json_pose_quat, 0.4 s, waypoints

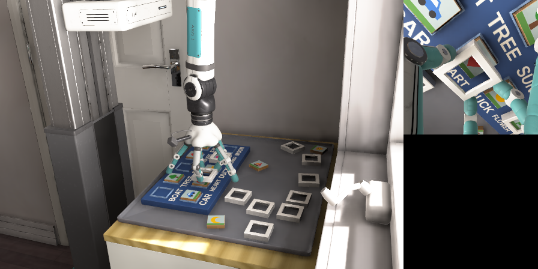R 385 -124 66, 0 0 -100, -1 100 0, 61, tips 0 -40 147, 99 -32 140, 22 30 147, -23 31 147, -98 -32 140. Camera 790 -1118 612, -35 86 -37, 93 36 -6
{"arm": {"position": [0.385, -0.124, 0.066], "rotation": [0.001, -0.003, 1.000, 0.001], "gripper": 0.061, "thumb": [0.000, -0.040, 0.147], "index": [0.099, -0.032, 0.140], "middle": [0.022, 0.030, 0.147], "ring": [-0.023, 0.031, 0.147], "little": [-0.098, -0.032, 0.140]}}

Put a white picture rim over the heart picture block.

{"arm": {"position": [0.374, -0.125, 0.061], "rotation": [-0.001, -0.002, 1.000, 0.001], "gripper": 0.048, "thumb": [0.000, -0.036, 0.146], "index": [0.098, -0.032, 0.140], "middle": [0.021, 0.026, 0.146], "ring": [-0.020, 0.027, 0.146]}}
